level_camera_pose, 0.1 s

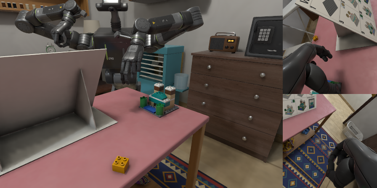R -410 84 880, 0 100 0, -53 0 -85, 0, tips 16 42 104, 20 51 106, 6 44 64, -10 43 57, -22 41 52. L -50 183 656, -1 100 0, 28 0 96, 69, tips 15 -5 124, 24 -89 126, 6 -89 126, -10 -40 66, -21 -39 59. Base. Camera 317, 0 36 93, 100 0 0
R398521470500600500447500415000t500500500i500500500m500500500r500500500l500500500 L488546414499600500528500596069t500500500i500500500m500500500r500500500l500500500 B500500500

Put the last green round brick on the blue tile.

R397521470t501497501i500503501m500501497r500501498l500501499 L482541415499600500528500596070t500501500
